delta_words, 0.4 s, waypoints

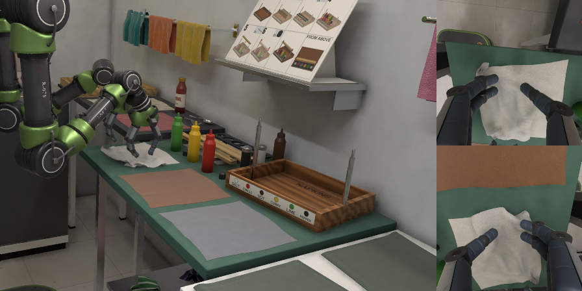R -197 484 1484, -1 100 -1, -84 -1 -55, 37, tips 0 -28 146, 12 27 147, -12 26 147. L -297 484 1631, 0 100 0, 84 0 54, 36, tips 0 27 146, 12 -26 147, -12 -26 147. Base. Camera 532, 3 28 96, 100 -10 0

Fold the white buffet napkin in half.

R right 5 down 32 away 10 ccw 1 open 1t500500500i500500500m500500500 L right 7 down 32 near 2 ccw 1 open 1t500500500i500500500m500500500 B500500500
